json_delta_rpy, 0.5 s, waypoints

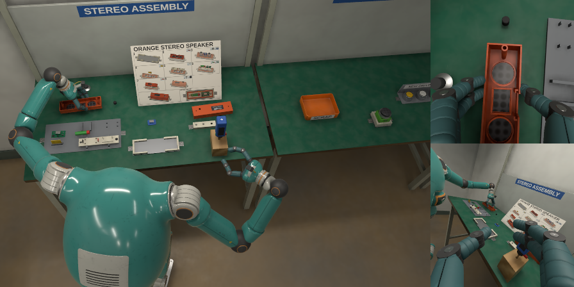R 291 -374 245, 48 87 -7, 80 -41 43, 35, tips 0 -26 145, 12 25 146, -12 25 146. L 584 350 39, 13 -35 -93, -94 -34 -1, 52, tips 0 35 145, 12 -34 146, -12 -34 146. Base. Camera -468 -360 1591, 51 3 -86, 14 -99 5

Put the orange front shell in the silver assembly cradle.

{"right": {"position": {"x": -0.2, "y": -0.1, "z": 0.0}, "grip": 0.28, "thumb": {"thumb_x": 0.0, "thumb_y": 0.2, "thumb_z": 0.2}, "index": {"index_x": 0.0, "index_y": 0.4, "index_z": 0.1}, "middle": {"middle_x": 0.0, "middle_y": 0.4, "middle_z": 0.1}}, "left": {"position": {"x": -13.7, "y": -28.6, "z": 24.3}, "rotation": {"roll": -0.1, "pitch": 0.5, "yaw": 13.7}, "grip": 0.29, "thumb": {"thumb_x": 0.0, "thumb_y": -23.0, "thumb_z": -6.0}, "index": {"index_x": 0.0, "index_y": 18.6, "index_z": -4.0}, "middle": {"middle_x": 0.0, "middle_y": 18.6, "middle_z": -4.0}}, "base": {"forward": 0.1, "left": 0.0, "turn_left": 0.0}}
